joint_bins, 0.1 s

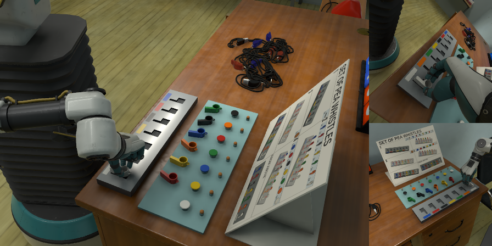R joints 4 67 101 101 -80 -71, 383 -413 50, 1 -1 -100, 20 98 -1, 17, tips 15 31 124, 24 63 125, 6 62 125, -10 43 56, -22 42 51. Torso joints 282. Camera 570 -971 701, -5 75 -66, 100 7 0

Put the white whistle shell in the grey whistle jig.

127 128 128 128 128 128 4 128 128 128 128 128 128 128 128 128 128 128 128 128 128 128 128
